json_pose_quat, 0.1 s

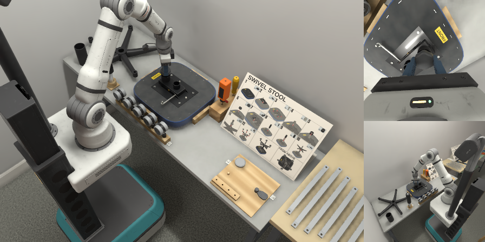R 548 110 834, -1 -1 -100, 58 82 -1, 43. Base. Camera -239 -814 1965, 43 44 -79, 72 -70 0
{"arm": {"position": [0.548, 0.110, 0.834], "rotation": [0.002, -0.302, -0.953, 0.003], "gripper": 0.043}, "base": [0.000, 0.000, 0.000]}

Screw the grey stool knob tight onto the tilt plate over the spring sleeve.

{"arm": {"rotation": [0.002, -0.340, -0.941, 0.003], "gripper": 0.033}}
